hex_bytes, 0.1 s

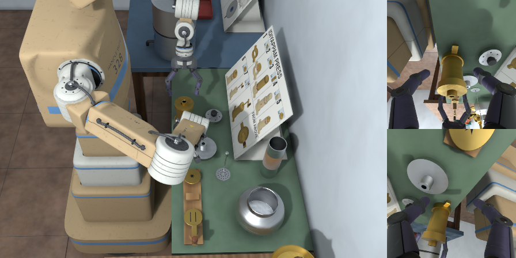R 9 1148 786, -4 90 43, -93 13 -35, 80, tips 0 -48 146, 0 49 146. L -4 1113 992, 0 92 -40, 100 3 7, 81, tips 0 49 146, 0 -48 147. Base. Camera 1219, 2 80 59, 100 -3 0

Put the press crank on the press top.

8DF86C73A7D38576DE5D680080080080080080088D8048888037A08315BD800800800800800800800800800
